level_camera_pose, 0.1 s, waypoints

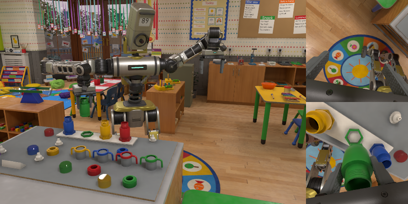R -375 378 1268, -9 98 15, -87 -1 -49, 54. L 329 201 1356, 0 100 0, -98 0 -21, 110. Base. Camera 571, 0 27 96, 100 0 0
R406595567491598515413499451054 L582550589500600500402500479110 B500500500

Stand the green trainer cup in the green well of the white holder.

R407615567491599515413499451049
